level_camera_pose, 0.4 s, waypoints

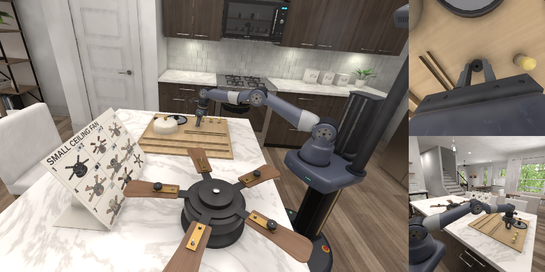R -1 586 1256, -17 99 3, 22 0 97, 28. Base. Camera 614, 3 47 88, 100 -7 0
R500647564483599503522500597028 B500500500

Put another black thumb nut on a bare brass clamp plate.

R500643564483599503522500597017
